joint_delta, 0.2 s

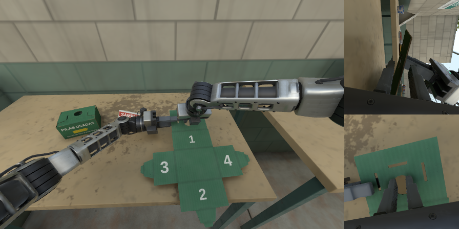R joints 91 19 -105 91 -118 63 70, 541 -22 105, 47 10 -87, 20 -98 0, 16. L joints 40 28 -51 64 145 -54 153, 538 38 94, 21 -98 0, -24 -5 97, 26. Torso joints 407. Base. Camera 124 8 489, 75 7 -65, 9 -100 0

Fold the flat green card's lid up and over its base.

R500500500500501500499503 L498501500503500501500474 B500500500
